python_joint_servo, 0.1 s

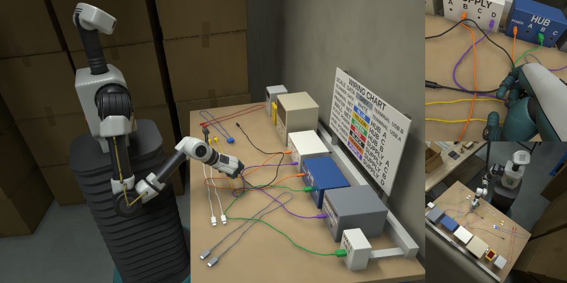R joints -14 22 135 10 -77 51, 381 -271 903, 18 31 -93, 88 -48 0, 12, tips 17 28 106, 18 66 108, 6 44 74, -10 40 66, -22 39 60. Torso joints 370. Base. Camera 47 -1156 1658, 25 81 -53, 93 -35 -10
arm.servo_j([-0.246, 0.376, 2.355, 0.166, -1.336, 0.889])
arm.gripper.move(0.012)
arm.move_thumb(0.017, 0.028, 0.106)
arm.move_index(0.018, 0.066, 0.108)
arm.move_middle(0.006, 0.044, 0.074)
arm.move_ring(-0.010, 0.040, 0.066)
arm.move_little(-0.022, 0.039, 0.060)
torso.move(0.370)
base.move(0.000, 0.000, 0.000)

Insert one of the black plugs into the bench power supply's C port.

arm.servo_j([-0.245, 0.377, 2.355, 0.166, -1.336, 0.888])
arm.move_middle(0.007, 0.044, 0.074)
arm.move_ring(-0.010, 0.040, 0.067)
arm.move_little(-0.021, 0.039, 0.060)
base.move(0.000, 0.000, 0.055)
